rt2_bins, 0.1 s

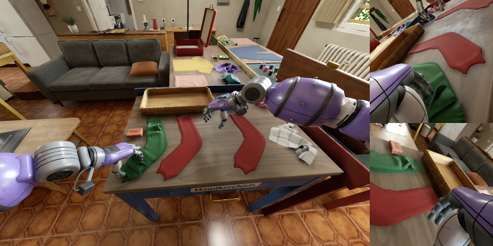R 562 -169 877, 0 0 -100, 70 71 0, 53, tips 15 13 124, 21 80 125, 4 81 125, -13 80 122. L 415 176 823, 4 -3 -100, -74 67 -5, 62, tips 15 -8 124, 21 -85 125, 4 -85 125, -13 -86 122. Base. Head -5 45. Camera 181 -7 1267, 70 -6 -71, -9 -100 0

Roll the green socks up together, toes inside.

0 128 128 128 128 128 128 116 128 128 128 128 128 128 128 128 128 128 128 128 128 128 126 128 128 128 92 128 128 128 128 128 128 128 128 128 128 128 128 128 128 128 128 128
